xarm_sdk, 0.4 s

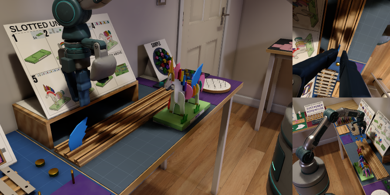R 696 168 165, 0 0 -100, -98 18 0, 11. Base. Camera 245 666 471, 40 -82 -41, -90 -45 0
arm.set_servo_cartesian([695.8, 167.7, 165.0, 179.8, -0.1, -100.4])
arm.set_gripper_position(104)
base.move(0.0, 0.0, 0.0)

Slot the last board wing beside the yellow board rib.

arm.set_servo_cartesian([702.6, 187.6, 126.2, 180.2, 0.4, -100.4])
base.move(0.1, 0.0, 0.0)
